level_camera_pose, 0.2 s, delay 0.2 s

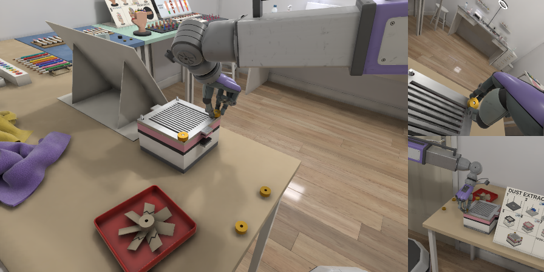R 49 340 592, -1 100 1, 72 1 69, 16, tips 15 31 122, 24 62 123, 7 63 123, -8 29 65, -17 31 56. Base. Camera 1216, 3 58 81, 100 -5 0
R512585398499600501572501569016t500500500i500500500m500500500r500500500l500500500 B500500500

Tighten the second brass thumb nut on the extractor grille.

R512585398500600500599500516002t505521492i497489497m499490496r500500498l501500501
